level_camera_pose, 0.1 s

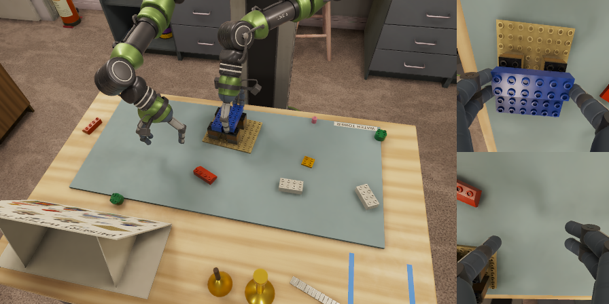R -230 721 601, 0 100 0, -99 0 12, 78, tips 0 -48 145, 12 47 146, -12 47 146. L -34 722 682, 1 100 0, -33 0 -94, 89, tips 0 52 145, 12 -54 147, -12 -54 147. Base. Camera 816, -5 80 60, 100 6 0
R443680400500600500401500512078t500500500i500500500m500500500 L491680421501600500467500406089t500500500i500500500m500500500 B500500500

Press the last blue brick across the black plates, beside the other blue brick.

R443680400500600500401500512079 L490681421501600499466499406074t500461494i500533497m500532497
